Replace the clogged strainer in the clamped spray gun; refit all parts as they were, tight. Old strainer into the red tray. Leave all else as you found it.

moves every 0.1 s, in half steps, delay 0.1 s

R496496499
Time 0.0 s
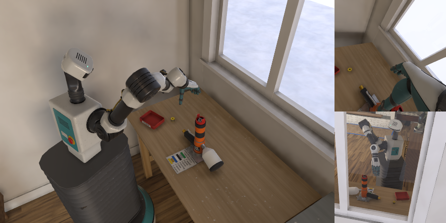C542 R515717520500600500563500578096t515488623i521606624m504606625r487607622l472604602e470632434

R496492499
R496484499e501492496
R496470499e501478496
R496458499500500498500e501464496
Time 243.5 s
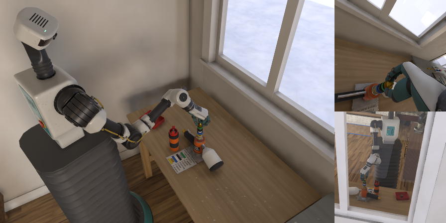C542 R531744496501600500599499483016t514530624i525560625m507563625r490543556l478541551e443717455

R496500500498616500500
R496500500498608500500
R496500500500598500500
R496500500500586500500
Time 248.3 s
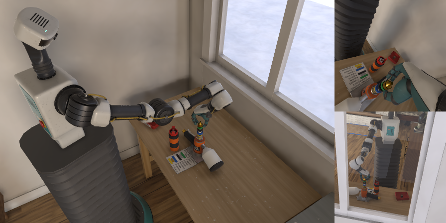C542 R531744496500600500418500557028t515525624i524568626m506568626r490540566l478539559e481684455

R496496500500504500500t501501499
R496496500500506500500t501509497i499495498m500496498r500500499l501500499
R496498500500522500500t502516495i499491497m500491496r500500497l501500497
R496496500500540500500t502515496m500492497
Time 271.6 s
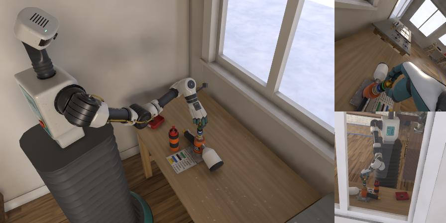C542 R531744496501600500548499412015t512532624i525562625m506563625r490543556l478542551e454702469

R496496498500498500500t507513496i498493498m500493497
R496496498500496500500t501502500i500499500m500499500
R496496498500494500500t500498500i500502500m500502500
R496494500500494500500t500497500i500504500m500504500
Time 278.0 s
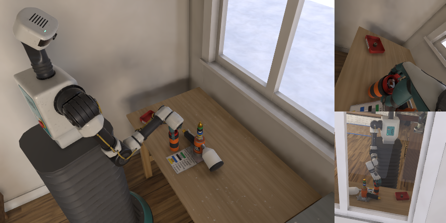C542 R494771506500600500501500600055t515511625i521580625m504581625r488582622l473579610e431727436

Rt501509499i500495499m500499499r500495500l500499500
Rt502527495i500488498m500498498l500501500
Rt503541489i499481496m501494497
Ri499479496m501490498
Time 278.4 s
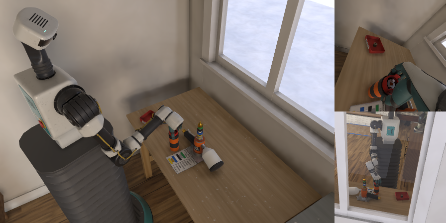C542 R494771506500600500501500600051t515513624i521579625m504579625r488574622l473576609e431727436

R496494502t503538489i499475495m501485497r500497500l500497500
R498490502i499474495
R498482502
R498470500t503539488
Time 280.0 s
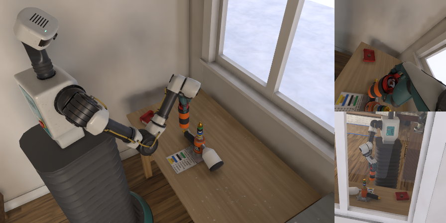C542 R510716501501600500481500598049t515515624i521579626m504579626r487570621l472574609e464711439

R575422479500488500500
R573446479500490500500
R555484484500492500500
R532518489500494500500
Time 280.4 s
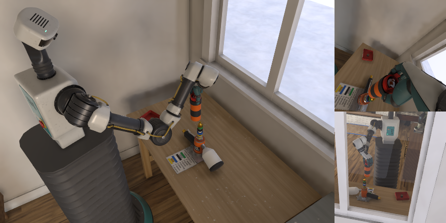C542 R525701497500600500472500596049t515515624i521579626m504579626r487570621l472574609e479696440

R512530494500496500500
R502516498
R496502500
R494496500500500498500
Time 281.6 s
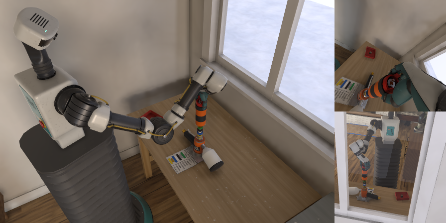C542 R531711495499600500465500594049t515515624i521579626m504579626r487570621l472574609e480695439

R496580500500480500500
R496576500500480498500
R496570500500480498500
R498556500500484500500
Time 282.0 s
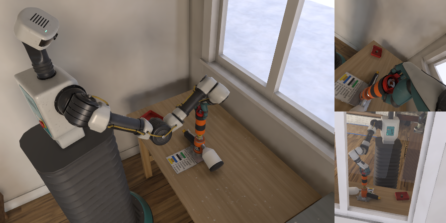C542 R531727495498600500453499588049t515515624i521579626m504579626r488571622l472574609e478698440

R498532500
R498508500
hold
hold
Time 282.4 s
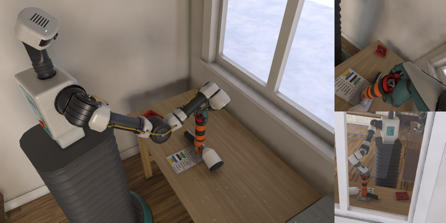C542 R531736495498600500447499584049t515515624i521579626m504579626r488571622l472574609e477697442

R496494500
hold
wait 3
R494492500
hold
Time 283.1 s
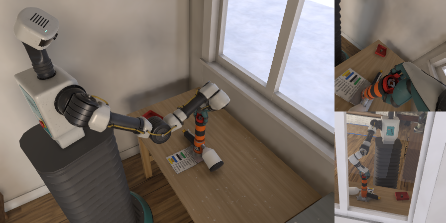C542 R531736495498600500447499585049t515515624i521579626m504579626r488571622l472574609e477698442

hold
hold
R498496500
R498500500
R498504500
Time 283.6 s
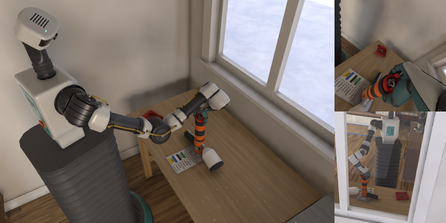C542 R531736495498600500447499585049t515515624i521579626m504579626r488571622l472574609e477698442

R496508500
R496508500
R496506500
R498502500
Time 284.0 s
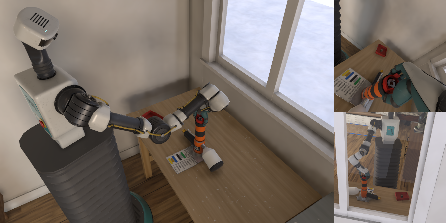C542 R531738495498600500447499585049t515515624i521579626m504579626r488571622l472574609e477698442

R496494500
hold
hold
hold
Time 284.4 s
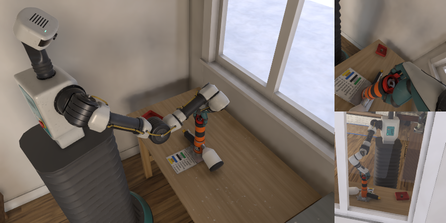C542 R531738495498600500447499585049t515515624i521579626m504579626r488571622l472574609e477698442

hold
hold
R498496500500502500500
R498498500500508500500
R496498500500526500500
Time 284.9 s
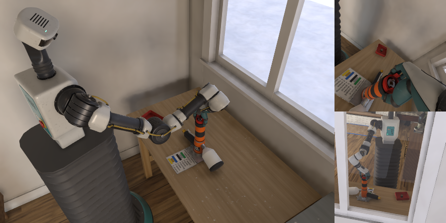C542 R531738495498600500447499585049t515515624i522579626m504579626r488571622l472574609e477698442

R496498500500544498500
R496500500500572498500
R496500500500596500500
R496500500500610500500
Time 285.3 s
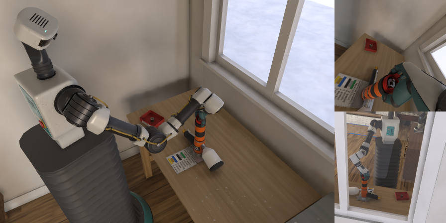C542 R530738495498600500482499598049t515515624i522579626m504579626r488571622l472574609e473705435

R496500500500614500500
R496500502500614500500
R496500502500614500500
R496500502500614498500
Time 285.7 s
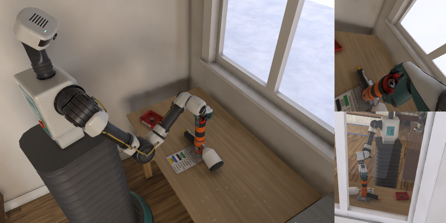C542 R530738495499600502556499583049t514515624i522579626m504579626r488571622l472574609e459717431

R496500500498614498500t504539489i498474494m500485496r501497500
R496500500498614500500
R496500500498614500500
R496500502498614500500r500501500
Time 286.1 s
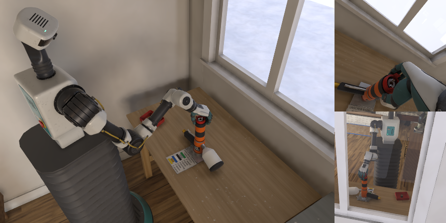C542 R530738496501600503598499520049t515515624i521579626m503579626r488571622l472574609e445720446

R496500502498614500500
R496500502498614500500
R496500502498614500500r501496499
R496500502500610500500
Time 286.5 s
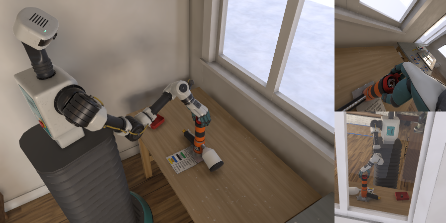C542 R531739496502600501584499445049t515515624i521579626m503579625r488572622l472574609e445713461

R496500502500606500500
R496498500500586502500
R496498502500560502500
R494498502500532502500
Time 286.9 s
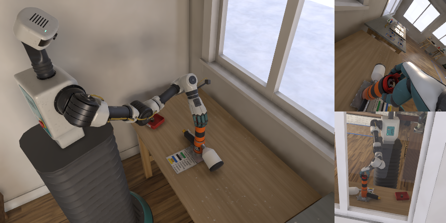C542 R531739496503600500533499406049t515515624i521579626m503579625r488571622l472574609e456699471

R494498502
hold
hold
R496494500500500500500
hold
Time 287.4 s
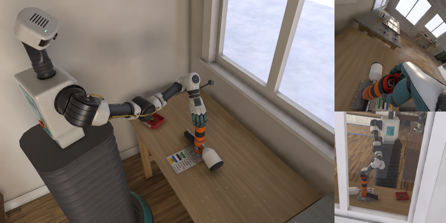C542 R531739496502600499524499403049t516515624i521579626m503579625r488571622l472574609e459694473

hold
Rr500498500
R496494500
hold
Rt502539488r500499500
hold
R496496500t501530493i500480496m501489497
R496498500500498502500t500510499i500493499m500496499r500499500
R496500502500492504500t500499500i500501500m500501500r500501500l500501500
R496500502500476504500t500497500i499503500m500503500r500503500l500504500
R496500502500456502500t500495500i499504500m500505500r500506500l500506500
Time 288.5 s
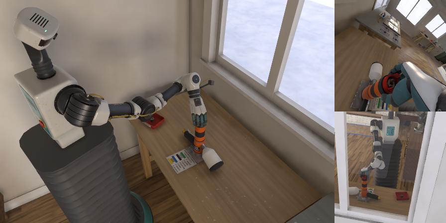C542 R531739496501600499526499403052t516513625i521581625m503580625r488572622l472574609e459694473

R496498502502428500500t499486499i500513500m501514500r500516500l500517499
R496496500500408500500t499490500i501514500m501511500r500516499
R496496496500396500500t499495500i501506500m501504500
R496496496500392498500t500501500i500497500
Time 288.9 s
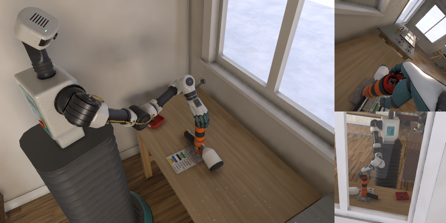C542 R531739496500600500565500424076t515502624i521594626m504592626r488587622l472591609e451705467

R496496498500392498500m500498500
R496496500500392498500t500501500
R498496500500392500500
R498496498500392500500
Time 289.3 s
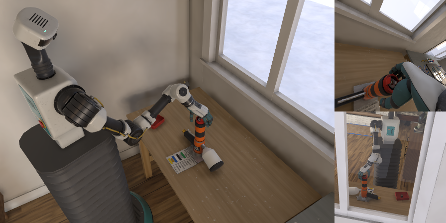C542 R530739496500600500599500487073t515503624i521591626m504591626r488591621l472591609e444717455

R498496498500392500500
R496496500500392500500
R496496500500392500500
R496496500500394500500
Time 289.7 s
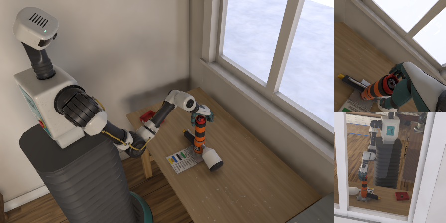C542 R530739495500600500582500558073t515503624i521591626m504591626r488591621l472591609e450720441

R496496500500394500500
R496496498500392502500
R498496498500390502500
R498494498500396502500
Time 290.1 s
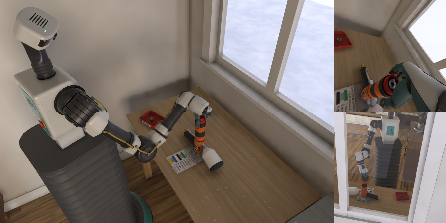C542 R530739495501600499522500598073t515503624i521591626m504591626r488591621l472591609e463714431

R498494500500418502500
R496494500502444502500
R496496500502472502500
R496494498500490500500
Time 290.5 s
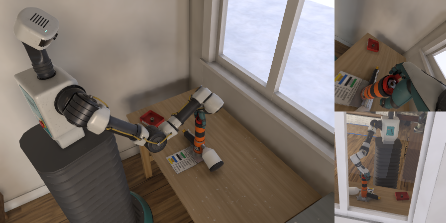C542 R530739495500600500465500594073t515503624i521591626m504591626r488591621l472591609e473704437

hold
R498496500
hold
hold
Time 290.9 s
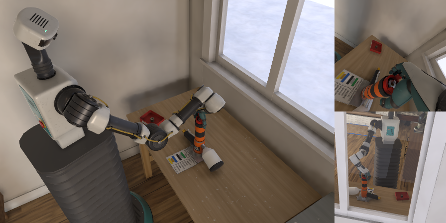C542 R530739495500600500461500592073t515503624i521591626m504591626r488591621l472591609e474703438

R498496502500502500500t500512500i500490500m500488500r500488500l500488501
R498496500500504500500
R496496500500506500500t500511500i500490500m500488500r500488500l500489500
R496498500t500501500i500489500m500488500r500488500l500491499
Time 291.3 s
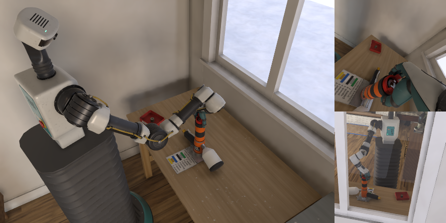C542 R530739495500600500462500592056t515511624i521583626m504582626r488581621l473581610e474703438

R496498500500504500500t500499500m500499500r500496500l500498500
R498498500500506500500t501515498i500495499m500497498l500501500
R498498498498522500500t503533494i500490498m500495498
R498498498500542500500t504542488i500483496m500490497
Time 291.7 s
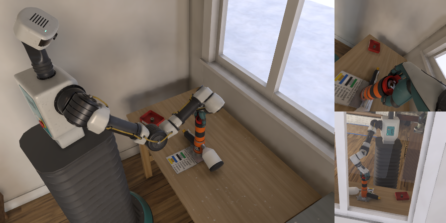C542 R530739496500600500465500594052t514511624i521578626m504578626r488574622l472576610e473704437

R496498502500570500500t504539489i499481496
R496498504500592500500t505540488i499476495m501484497r500497500l500497500
R496498504500604498500m501484496
R496498504500606498500
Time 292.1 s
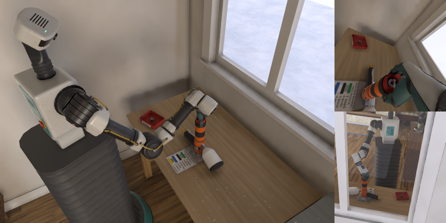C542 R530739495499600500507500600049t514516624i521580626m504580626r488574622l472576609e466712432

R496498504500608500500
R498498504500608500500
R498498504498608500500
R498498504498608500500
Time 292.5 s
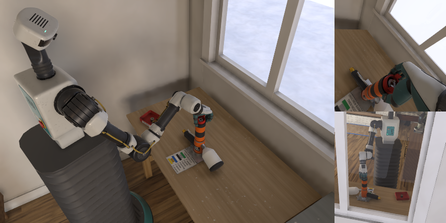C542 R530739496499600500572500569049t514515624i522579626m504579626r488572622l472574609e452720437

R500498504498608500500
R500498504498608498500
R500498502498606500500
R500498502498608500500
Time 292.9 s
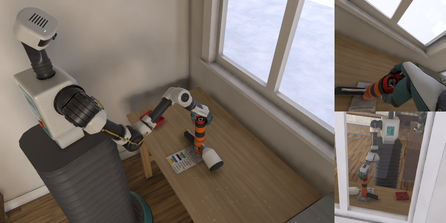C542 R531739496500600500600500503049t514515624i522579626m504579626r488572622l472574609e444718452

R500498502498608500500
R500498502498610500500
R500498500498608500500
R500498500498604500500t507540487
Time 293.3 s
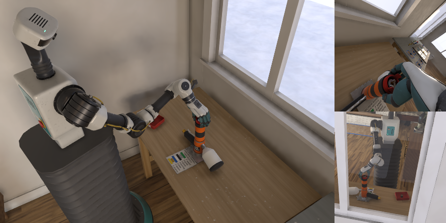C542 R531739496500600500576500435049t514515624i522579626m504579626r488572622l472574609e449709465

R500496500498584500500
R498496500500556500500
R498496500500530500500
hold
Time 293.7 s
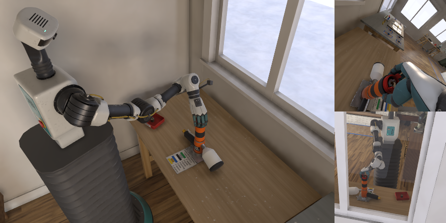C542 R531739496500600500529500404049t514516624i522580626m504579626r488572622l472574609e459695472

hold
hold
R500496500500498500500t503521496i499487498m500492498
R500496500500492500500t499500500i500499500m500499500
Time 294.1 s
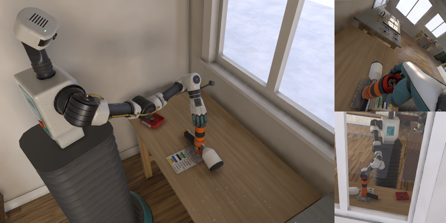C542 R531739496500600500524500403049t515516624i522580626m504579626r488572622l472574609e460693473

R498496500500476500500t500498500i500502500m500502500r500502500l500502500
R498496500500456502500t500497500i500504500m500504500r500505500l500505500
R496498500500428502500t501489500i500510500m501510500r500515500l500513500
R496498500500406500500t501486499i500512499m501514499r500517500l500514499
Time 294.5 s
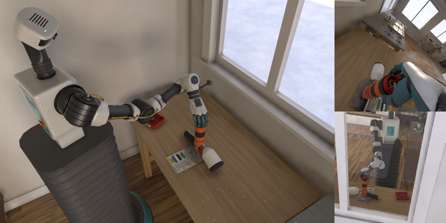C542 R531739496500600500538500408055t514512624i521582626m503582626r488574622l472576609e457698471

R494498498500394498500t501491500i500505500m501506500
R494494498500392498500t500499500l501504499
R494494498500392500500i500498500m500497500
R496496500500394500500
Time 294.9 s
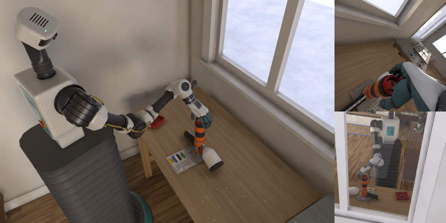C542 R531739496500600500588500452076t515501624i521591626m504592626r488591622l472590609e446712461

R498496500500394500500
R498496500500392498500t500501500
R496496500500392498500l500501500
R496498500500392500500
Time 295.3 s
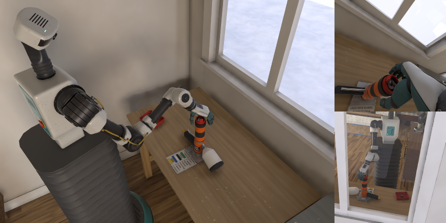C542 R531739495500600500597500524073t515503624i521590625m504590625r488591622l473590608e445719448

R496496500500392500500l499501500
R496496500500394502500
R496496500500392502500
R498496500500392502500
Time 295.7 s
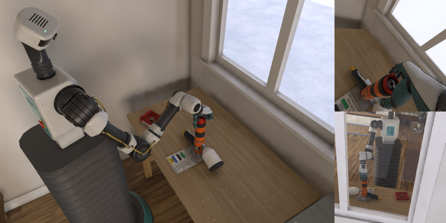C542 R530739495501600499556500583072t515503624i521590625m504590625r488591622l472592608e456718434

R498496500502392502500
R496496500502398502500
R496494498500418502500
R496494500500444502500
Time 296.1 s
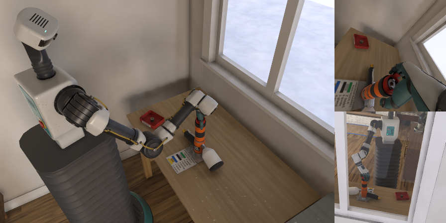C542 R530740495501600500486500599072t515503624i521590625m504590625r488591622l472592608e469708434

R496494500500470500500
hold
hold
hold
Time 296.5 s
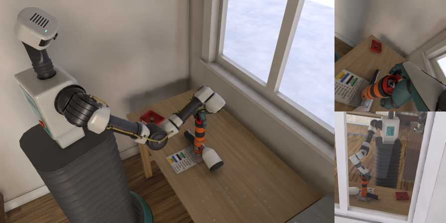C542 R530739495500600500461500592072t515503624i521590625m504590625r488591622l472592608e474703438

hold
hold
hold
R498498500
hold
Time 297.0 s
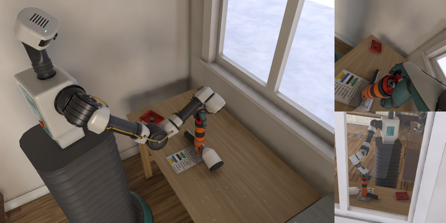C542 R530739495500600500461500592072t515503624i521590625m504590625r488591622l472592608e474703438

hold
hold
R496496500500502500500t500512500i500488500m500488500r500488500l501488501
R496496500500504500500t500513500
R496496500500504500500t500512500i500488500m500488500r500488500l500489500
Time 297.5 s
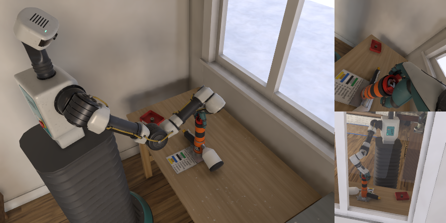C542 R530739495500600500462500592059t515509624i521583625m504584625r488584622l473584610e474703438

R496496500500504500500t501500500i500492500m500488500r500488500l500490500
R496496500500504500500t501513499i499493499m500497499r500497500l500498500
R498496498500506500500t502529494i499487498m500495498
R498496498500522500500t504542488i499482496m500493497
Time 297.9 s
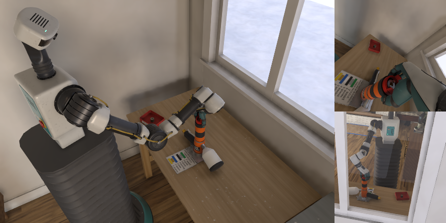C542 R530739496500600500465500593051t514512624i521578625m504578626r488574622l473575610e473704438

R498496500500542500500t504539489i499480496m500490497
R496496502500570500500t505540488i499476495m500485497r500496500l500497500
R496496504498592500500i499475495
R496496504500604498500t504539488
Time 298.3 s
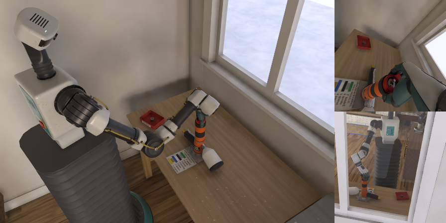C542 R530739495499600500499500600049t514515624i521580625m504580626r488573622l473575609e469709433

R498496504500606498500
R498498504500608500500
R498498504500608500500
R498498502498608500500
